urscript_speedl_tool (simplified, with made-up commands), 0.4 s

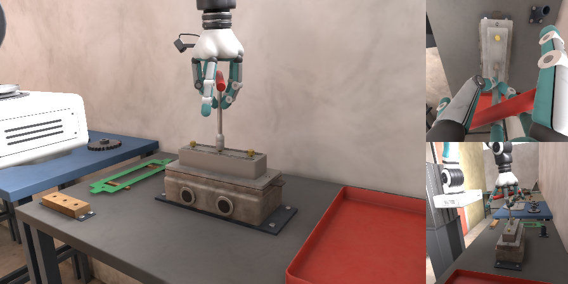R 10 101 687, 0 100 7, 100 0 6, 3, tips 0 -9 146, 103 -33 137, 5 7 146, -7 9 147, -104 -34 137. Camera 350, -1 27 96, 100 4 0

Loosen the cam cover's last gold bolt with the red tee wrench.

speedl(in_tool([0.019, 0.002, 0.003, 0.00, -0.16, 0.00]), a=5)
rq_move(250)
set_thumb([0.000, 0.000, 0.000])
set_index([-0.018, 0.006, 0.013])
set_middle([0.000, 0.000, 0.000])
set_ring([0.000, 0.000, 0.000])
set_little([0.019, 0.006, 0.011])
